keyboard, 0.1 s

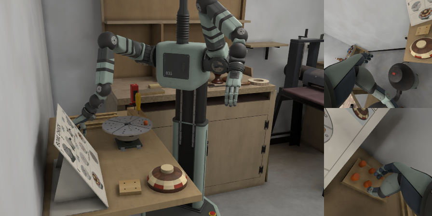R -399 589 1326, 0 100 0, -100 0 2, 34, tips 13 16 104, 20 62 105, 6 63 105, -8 34 55. L 259 336 1089, 1 100 0, 28 0 96, 81, tips 13 31 88, 18 -110 90, 4 -111 90, -11 -111 88. Base. Camera 654, 0 32 95, 100 -1 0

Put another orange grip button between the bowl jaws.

R> f4
